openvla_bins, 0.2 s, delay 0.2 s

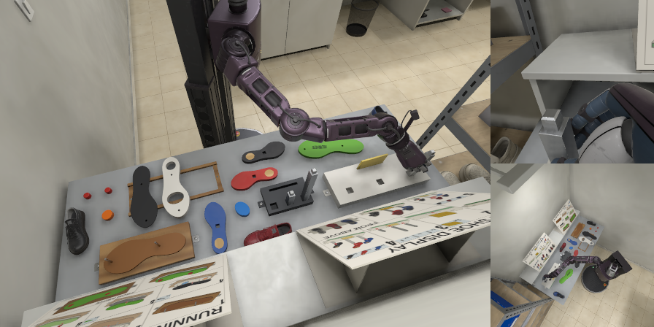R 574 -11 829, 75 18 63, 22 84 -50, 16, tips 13 23 105, 18 51 106, 3 53 105, -10 46 102, -23 48 92. Base. Camera 1640, -4 -54 -84

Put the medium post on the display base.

128 130 131 128 128 128 4 128 128 128 128 128 128 128 128 128 128 128 128 128 128 128 128 128 128
